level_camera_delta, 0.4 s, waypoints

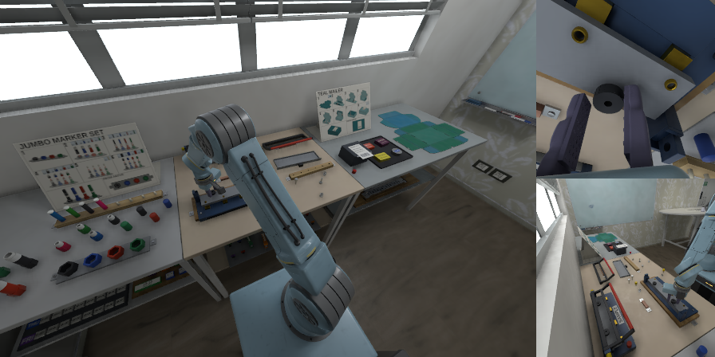R -252 606 497, 1 100 1, -39 1 -92, 32. Head -23 46. Camera 669, 0 72 70, 100 0 0

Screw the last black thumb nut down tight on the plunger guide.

R513499501499396500500 E500500
